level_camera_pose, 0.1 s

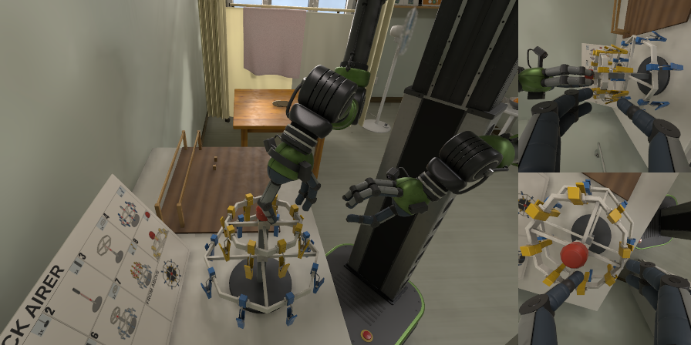R 70 397 427, 5 100 2, 83 -5 56, 59, tips 0 -39 146, 12 38 147, -12 38 146. L 210 411 447, -96 27 -6, 27 96 2, 34, tips 0 26 145, 12 -25 147, -12 -25 147. Base. Camera 662, 2 58 81, 100 -3 0
R517599357505600502583495556059t500500500i500500500m500500500 L552603362404527494527596502034t500500500i500500500m500500500 B500500500

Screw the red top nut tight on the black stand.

R516600357505600503583494556060 L546605361404527494527596502035
